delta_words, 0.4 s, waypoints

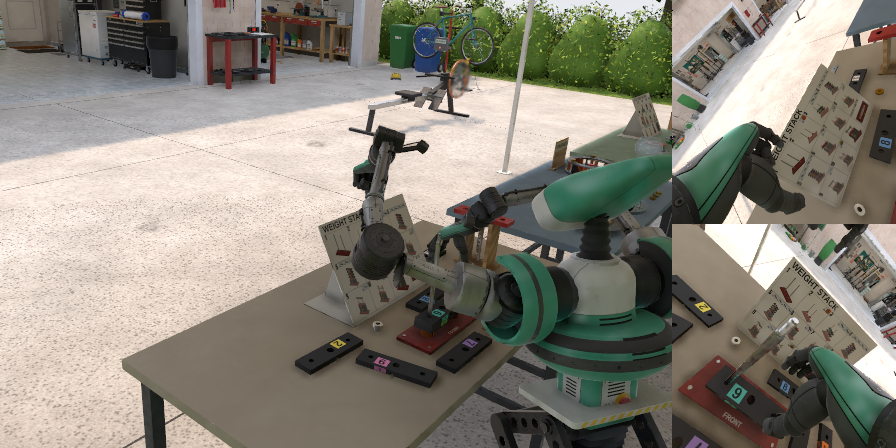R 342 704 1522, 5 100 0, -82 4 58, 76, tips 15 1 125, 21 92 126, 4 92 126, -12 92 121, -27 91 108. L 129 545 1559, -1 100 1, 29 1 -96, 50, tips 15 -2 125, 15 -91 126, 6 -44 74, -10 -41 66, -21 -39 59. Base. Camera 907, 2 37 93, 100 -5 0

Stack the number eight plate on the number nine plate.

R left 20 up 41 away 40 tipnear 1 ccw 1 tipleft 2 open 1t500500500i500500500m500500500r500500500l499503499 L right 28 down 52 away 9 tipnear 1 cw 27 tipleft 3 open 1t500501500i500499500m500500500r500500500l500500500 B500500500
